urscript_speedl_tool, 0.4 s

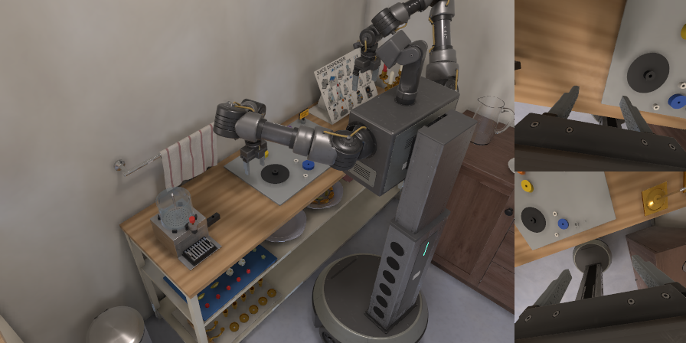R 417 918 1575, 0 100 0, 79 0 62, 110. L -54 1179 1356, 0 100 -1, 73 0 68, 74. Base. Camera 2094, -2 66 75, 100 4 0

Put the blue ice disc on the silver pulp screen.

speedl(in_tool([0.000, 0.000, 0.000, 0.00, 0.00, 0.00]), a=5) # right
rq_move(0) # right
speedl(in_tool([-0.021, 0.217, 0.087, 0.00, -0.01, 0.49]), a=5) # left
rq_move(83) # left
set_base([0.000, 0.000, 0.000])
